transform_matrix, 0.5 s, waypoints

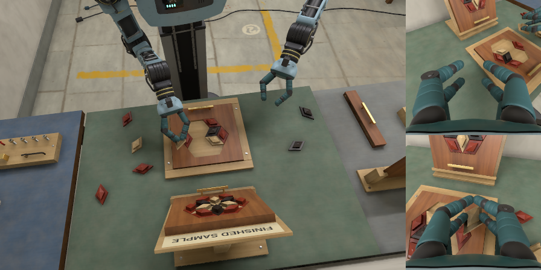R 495 -119 929, 83 8 -56, 10 -99 1, 0, tips 19 -6 131, 19 7 130, -19 18 131, -19 -18 131. L 454 212 970, 61 -55 -57, -67 -74 0, 32, tips 19 24 131, 19 -24 131, -19 -24 131, -19 24 132. Base. Camera 910 -106 1653, -48 8 -87, 23 97 -4
right matrix: 0.552 0.104 0.827 0.495 0.063 -0.995 0.084 -0.119 0.831 0.006 -0.556 0.929; gripper: 0.000; thumb: 0.019 -0.006 0.131; index: 0.019 0.007 0.130; middle: -0.019 0.018 0.131; ring: -0.019 -0.018 0.131
left matrix: 0.420 -0.674 0.608 0.454 -0.384 -0.738 -0.555 0.212 0.823 0.000 -0.569 0.970; gripper: 0.032; thumb: 0.019 0.024 0.131; index: 0.019 -0.024 0.131; middle: -0.019 -0.024 0.131; ring: -0.019 0.024 0.132
base: 0.000 0.000 0.000

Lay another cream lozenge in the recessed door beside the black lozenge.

right matrix: 0.518 0.380 0.766 0.439 0.211 -0.925 0.316 -0.031 0.829 -0.003 -0.560 0.909; gripper: 0.001; thumb: 0.019 -0.004 0.130; index: 0.019 0.004 0.129; middle: -0.019 0.012 0.129; ring: -0.019 -0.012 0.130
left matrix: 0.420 -0.674 0.608 0.454 -0.384 -0.739 -0.554 0.212 0.823 -0.001 -0.569 0.970; middle: -0.019 -0.025 0.131
